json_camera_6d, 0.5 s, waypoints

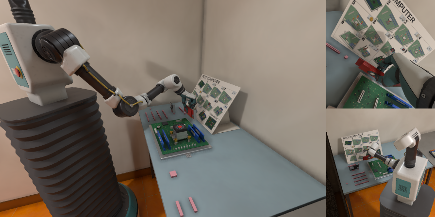R 165 -2 970, 9 91 40, 95 -20 23, 9, tips 16 35 124, 24 59 125, 7 59 125, -10 43 56, -22 42 51. Base. Camera 510, -6 -91 -41
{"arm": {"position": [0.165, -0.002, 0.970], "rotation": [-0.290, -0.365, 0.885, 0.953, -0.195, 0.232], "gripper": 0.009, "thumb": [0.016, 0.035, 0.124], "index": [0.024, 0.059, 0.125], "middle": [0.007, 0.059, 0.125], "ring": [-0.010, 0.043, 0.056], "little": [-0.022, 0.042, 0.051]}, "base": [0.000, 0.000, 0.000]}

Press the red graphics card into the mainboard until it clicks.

{"arm": {"position": [0.137, 0.012, 0.940], "rotation": [-0.762, -0.219, 0.609, 0.644, -0.358, 0.676], "gripper": 0.000, "thumb": [0.018, 0.056, 0.116], "index": [0.022, 0.049, 0.122], "middle": [0.005, 0.048, 0.121], "ring": [-0.010, 0.043, 0.056], "little": [-0.021, 0.042, 0.051]}, "base": [0.000, 0.000, 0.000]}
